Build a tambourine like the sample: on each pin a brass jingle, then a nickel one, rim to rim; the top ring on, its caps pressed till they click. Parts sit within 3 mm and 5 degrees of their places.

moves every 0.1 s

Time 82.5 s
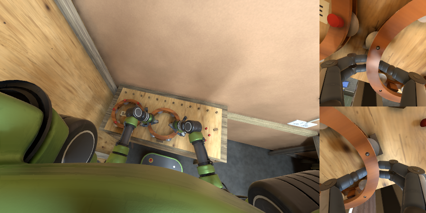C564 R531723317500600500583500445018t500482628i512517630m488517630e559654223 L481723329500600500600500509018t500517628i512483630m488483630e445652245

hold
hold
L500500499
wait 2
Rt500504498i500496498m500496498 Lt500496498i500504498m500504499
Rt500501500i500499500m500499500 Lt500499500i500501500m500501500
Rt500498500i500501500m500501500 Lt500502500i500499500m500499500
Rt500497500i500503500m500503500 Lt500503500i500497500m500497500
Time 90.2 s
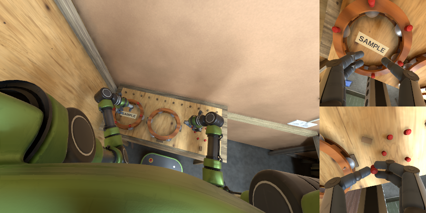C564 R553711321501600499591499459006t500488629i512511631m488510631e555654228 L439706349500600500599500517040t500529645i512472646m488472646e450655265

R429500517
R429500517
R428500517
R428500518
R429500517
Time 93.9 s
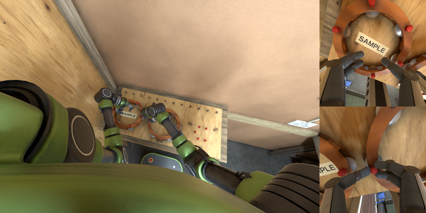C564 R481720339500600500591500459008t500487629i512512631m488511631e543651260 L439706349500600500599500517040t500529645i512472646m488472646e450655265

Rt500496500i500505500m500505500
Rt500496500
Rm500504500
hold
Rt500499500
hold
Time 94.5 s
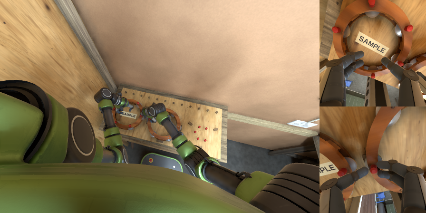C564 R481720339500600500591500459018t500482629i512517631m488517631e543651259 L439706349500600500599500517040t500529645i512472646m488472646e450655265

R501493499 L502499498
R501483499 L506499497
R510475497 L510499496
R525475495 L513499494
R543481492 L515499493500499500500
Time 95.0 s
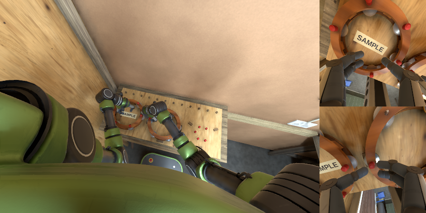C564 R484714338500600500591500459018t500482629i512517631m488517631e545652257 L442706348500600500599500516040t500529645i512472646m488472646e451655263

R557489491 L518499492
R564495489 L521499492
R566499489 L522499492
R566500489 L522500491
R566500489 L522500491
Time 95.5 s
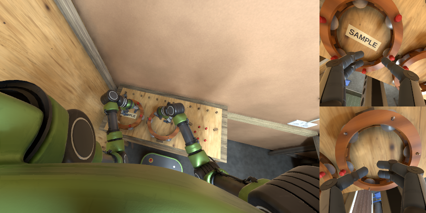C564 R505711335500600500591500459018t500482629i512517631m488517631e554654246 L448706346500600500598500517040t500529645i512472646m488472646e451655259

R567500489 L523500491
R567499489 L523499491
R567499489 L523499491
R566500489 L523499491
R566500489 L523500491
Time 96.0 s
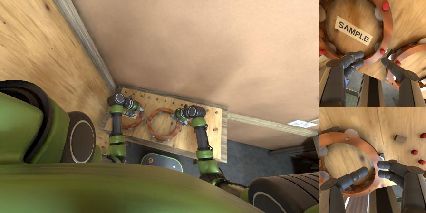C564 R533711331500600500591500459018t500482629i512517631m488517631e557655237 L458706343500600500598500517040t500529645i512472646m488472646e451654254

R566500490 L523500491
R566499490 L522499491
R566500490 L521499491
R566500489 L520499492
R566500489 L518500493
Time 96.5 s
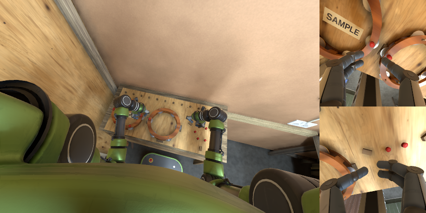C564 R563711327499600500591501459018t500482629i512517631m488517631e556655236 L468706339500600500598500517040t500529645i512472646m488472646e449654250

R563503490 L515500494
R559508491 L512500494
R546516493 L510499495
R530522495 L508499496
R515521497 L506500497
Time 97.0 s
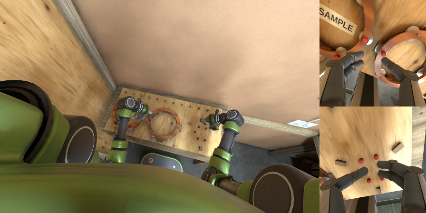C564 R585716324499600500591501459018t500482629i512517631m488517631e558655242 L473706337500600500598500517040t500529645i512472646m488472646e448653248

L503500498
hold
hold
hold
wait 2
R498500500
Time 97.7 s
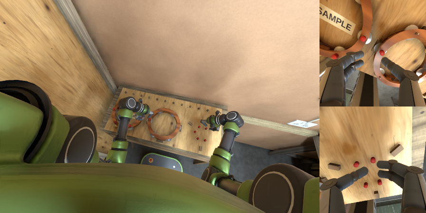C564 R587719324500600500591500459018t500482629i512517631m488517631e559655242 L474706337500600500598500517040t500529645i512472646m488472646e448653248

hold
hold
hold
hold
R500506499 L499509499
R500513499 L499518499
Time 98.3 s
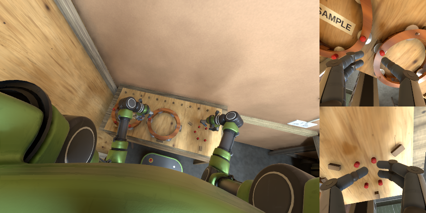C564 R586720324500600500591500459018t500482629i512517631m488517631e559655242 L474707337500600500598500517040t500529645i512472646m488472646e448653248

R500518499 L498523498
R500520500 L499521499
R499519499 L499516499
R499517499 L500513499
R499515499 L499514499
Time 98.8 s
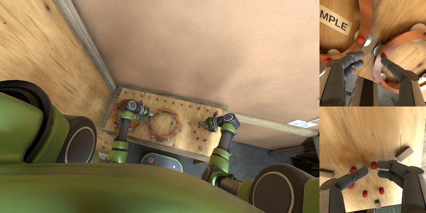C563 R586728324500600500591500459018t500482629i512517631m488517631e559655244 L474714338501600501599499517038t500527644i512472646m488472646e448653249

R500513500 L498516499t500502501
R499509501 L497516499
Lt500503502
hold
R499500501t500504500i500495500m500495500
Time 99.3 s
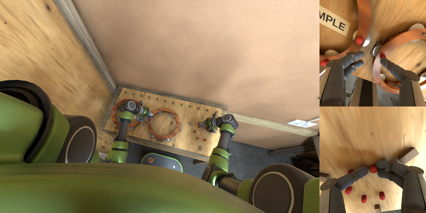C563 R586731325500600500591500459018t500482629i512517631m488517631e560655246 L474714338503600502598496517037t500526643i512472646m488472646e448653249

Rt500505500 Lt500504503
Rt500505500i500494500m500495500
Rt500505500i500494500m500494500 Lt500505504
Rt500501500i500499500m500495500
Rt500499500i500500499m500494500
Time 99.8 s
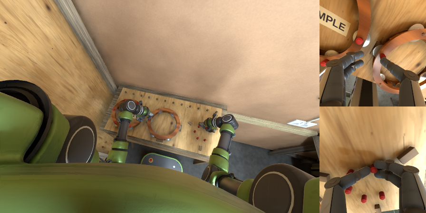C563 R586731324500600500591500459007t500487630i512511632m488510631e560655245 L474714339504600502598496517037t500526643i512472646m488472646e448653249

Rm500494500 Lt500507505
Rt500504498i500496498m500499499 Lt500508505
R499497502m500501499 L497514498t500509505
R499486502 L497508498t500510504
R499471502i500497499m500500499 L498500498t500510504
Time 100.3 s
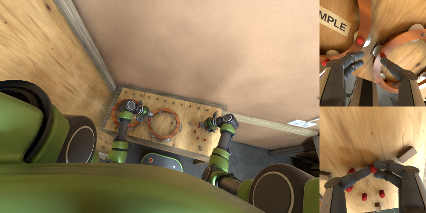C563 R586730324500600500591500459005t500488629i512511631m488508631e560655245 L474713339504600502598496517038t500527646i512472646m488472646e448653249

R496454503 L498487498t500510503
R489446505t500502499 L499477499t500510502
R473455510 L496476505t500504500
R457471516 L491483509t500497498
R444486520 L486493513t500494498
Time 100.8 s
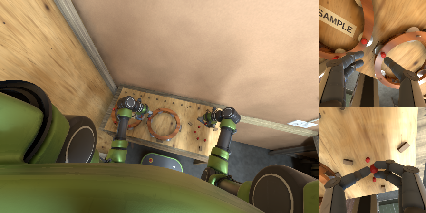C564 R579712327501600500591499459005t500488629i512511631m488508631e558655241 L472707338500600500598500517046t500535648i512472646m488472646e448653249

R438495523 L484497516t500494497
R436498525 L483499517
R435500525 L484500517t500498499
R436500525 L484499516
R436500524 L485499516
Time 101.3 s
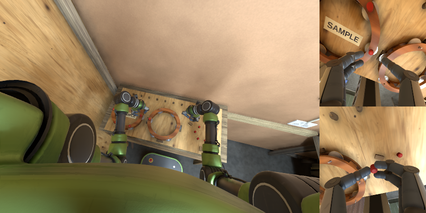C564 R551711338501600499591499459005t500488629i512511631m488508631e557655244 L465706346500600500598500517040t500529645i512472646m488472646e450654256

R436500524 L485499516
R436500524 L485499516
R436500525 L485499515
R437500525 L486499514
R437500525 L487499513
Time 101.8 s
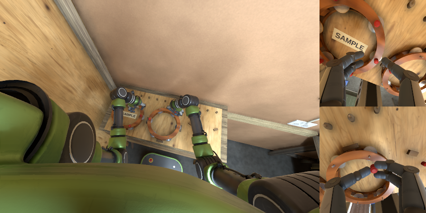C564 R527711348501600500591499459005t500488629i512511631m488508631e554653255 L460706352500600500598500517040t500529645i512472646m488472646e450655263

R437500524 L489499511
R438501523 L491499509
R442503521 L493499507
R457510516 L494499506
R473515509 L496499504
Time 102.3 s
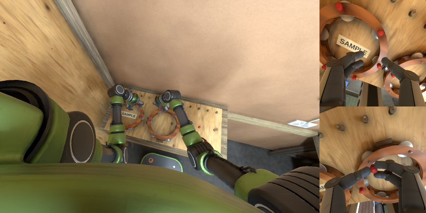C564 R502713357501600499591499459005t500488629i512511631m488508631e547649268 L456706357500600500598500517040t500529645i512472646m488472646e450655267

R488514503 L498499502
R496508500 L500499500
hold
hold
hold
hold
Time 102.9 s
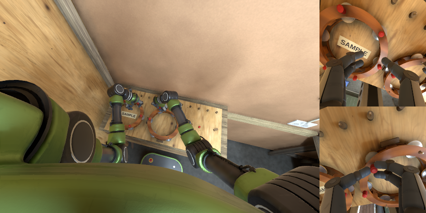C564 R499716358500600500591500459005t500488629i512511631m488508631e545648271 L455706357500600500598500517040t500529645i512472646m488472646e449655268

hold
hold
R502499499
hold
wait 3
R500501498
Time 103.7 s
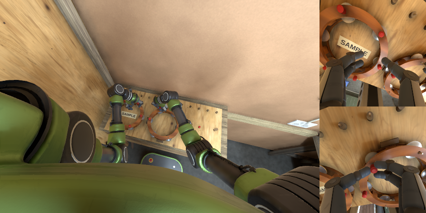C564 R500716358500600500591500459005t500488629i512511631m488508631e545648270 L455706357500600500598500517040t500529645i512472646m488472646e449655268

R500503497
R500505497
R500507498
R500507499
R501507499
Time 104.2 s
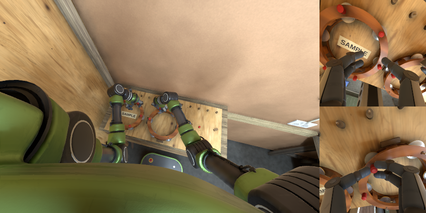C564 R500719358500600500591500459005t500488629i512511631m488508631e545648270 L455706357500600500598500517040t500529645i512472646m488472646e449655268

R501505499
hold
hold
hold
Ri500497499
Rt500501500i500499500
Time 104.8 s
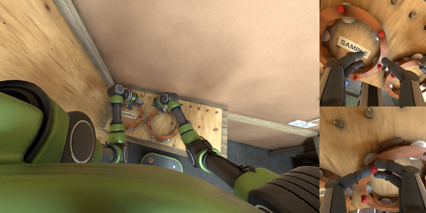C564 R500720358500600500591500459005t500488629i512512632m488508631e545648271 L455706357500600500598500517040t500529645i512472646m488472646e449655268

Rt500499500i500501500m500501500
Rt500498500i500502500m500502500
Rt500496500i500504500m500504500
Rt500495500i500504500m500505500
Ri500504499m500507500
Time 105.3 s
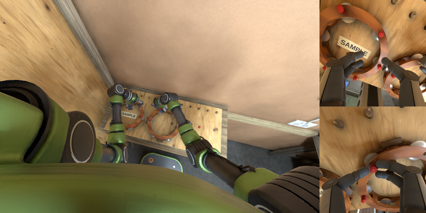C564 R500720358500600500591500459014t500483630i512516632m488513631e545648271 L455706357500600500598500517040t500529645i512472646m488472646e449655268

Ri500502499
hold
hold
R500498498
R500488498 L504499499
R503478497 L509499499
